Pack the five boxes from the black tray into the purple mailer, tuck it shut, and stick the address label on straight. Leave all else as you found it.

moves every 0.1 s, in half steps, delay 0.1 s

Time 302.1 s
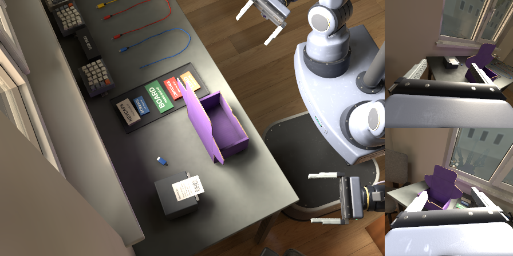C564 R535782468436508424426465558110e592702509 L567794335400507504503486599110e638713340

hold
B498495503
B493484512
B488469523
R502500510 L502496510 B483457531
B482453533
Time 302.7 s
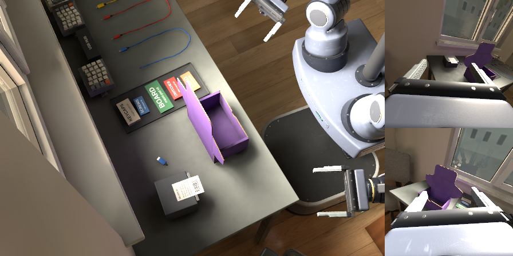C564 R534782473440508421424465554110e590702515 L573795341400507499498486599110e642713348

B483456532
B486465526
B491478517
hold
hold
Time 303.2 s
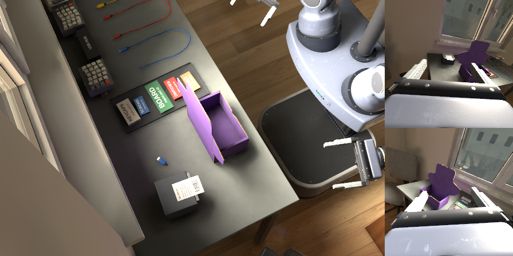C564 R532782486448508415419465547110e583702533 L583794358401507490489486598110e652713372

hold
hold
hold
hold
hold
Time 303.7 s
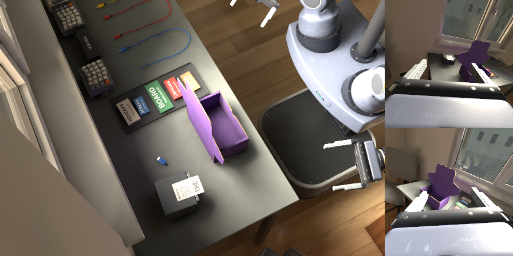C564 R532782485447508415419465547110e583702532 L583794357401507490489486598110e652713372

hold
R502506501e500506500 L502506501e500506500
R502520501e500522500 L502520501e500522500
R500536500e497536501 L500536500e501536498
R500548500e489546507 L500546500e500548493
R499552502e484548511 L500550500e500550488
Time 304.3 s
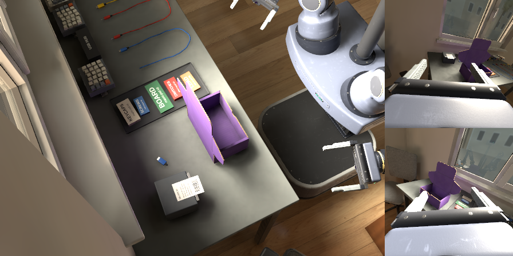C564 R532787484447508415419465547110e582707533 L583799357401507490489486598110e652718371

R502546501e491544507 L499546502e500546493
R502538501e503538499 L501538503e500540500
R502536501e505538496 L502536501e501538503
R499536502e508538495 L502536501e501536505
R499526502e523532486 L502526501e499528518
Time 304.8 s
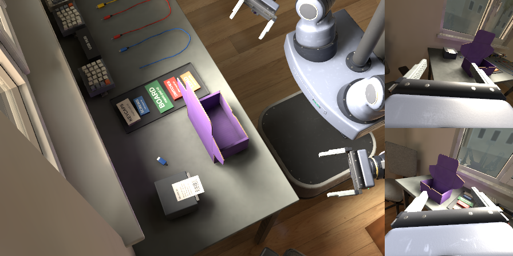C564 R532800484447508415419465547110e580719534 L583812357401507490489486598110e652731370

Re519516488
hold
R502500501
hold
hold
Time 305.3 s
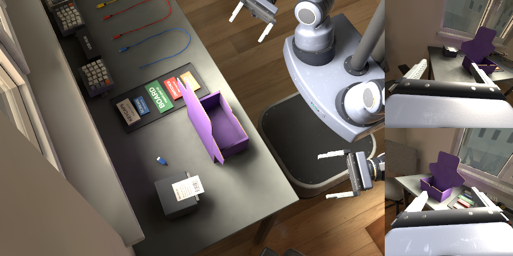C564 R532803485447508415419465547110e583723532 L583815357401507490489486598110e652734372

R487504495504496498460
R469510489509492496460
R445520479517488494460 L499500502
R424528471523484493500
R415530468527480490462
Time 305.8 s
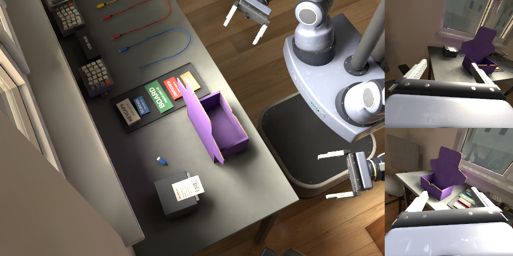C564 R525806482453516413415464540101e581723534 L583815357401507490489486598110e652734372

R412528468528480491500
R415528468528482491500
R415530468528482491500
R416534469528480491500
R421536469528480491500
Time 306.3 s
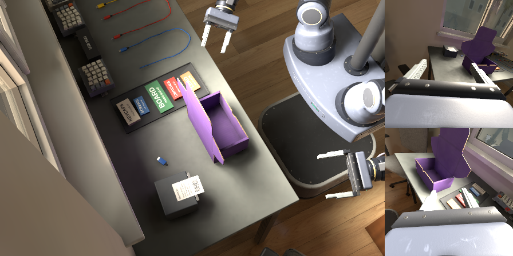C564 R501814472472542414407465513063e565729538 L583815357401507490489486598110e652734372

R422538470528480491500
R425538469528480491500
R432540469528482491500
R438542468528482491500
R440544469527480493500
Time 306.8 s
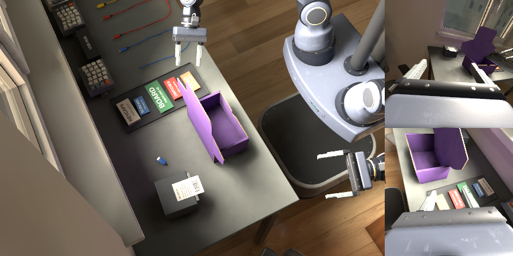C564 R480825463493565425405474486063e542739530 L583815357401507490489486598110e652734372

R441546470527480493500
R442548468528480491500
R444546469527482490500
R444546469526482492500
R446542473525482494500
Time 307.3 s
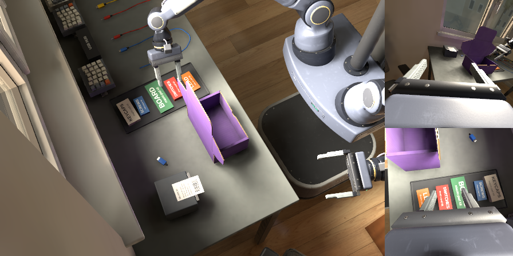C564 R464838454513583445408489462063e523756510 L583815357401507490489486598110e652734372

R457532479519486495500
R475518487513492498500
R489506496
hold
hold
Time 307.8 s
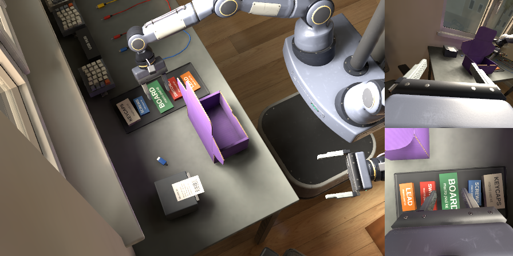C564 R454846449522589461413500452063e514775495 L583815357401507490489486598110e652734372

hold
hold
hold
R502496501
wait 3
R501510503500498500500
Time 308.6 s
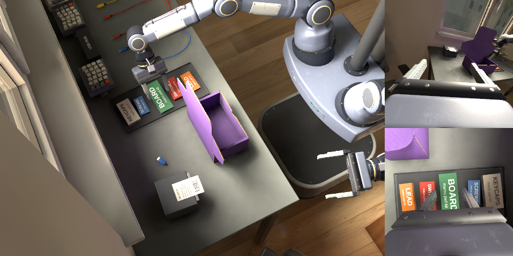C564 R454845449522589460412500452063e514775496 L583815357401507490489486598110e652734372

R500522504500498500497
R500532504
R500532504
R501526503
R501516503
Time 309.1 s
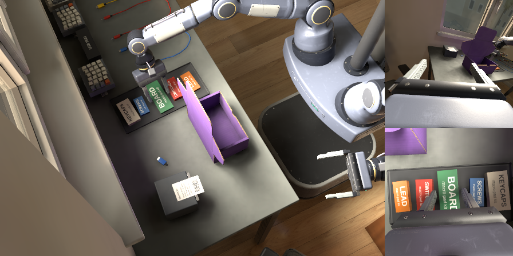C564 R454852450522589461413500451059e513779495 L583815357401507490489486598110e652734372

R502506501500498500497
hold
R502500501500500500500
R502500501500500500497
hold
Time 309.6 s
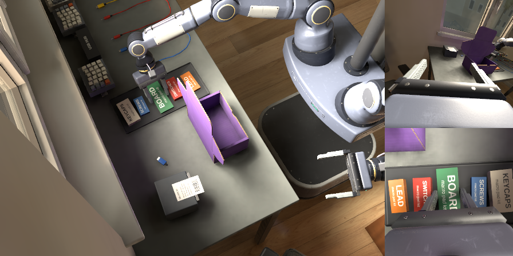C564 R454854450523589461413500450057e513780495 L583815357401507490489486598110e652734372

R502500501500500500497
hold
R502498501
R502488501500500500497
R503474502
R511454504
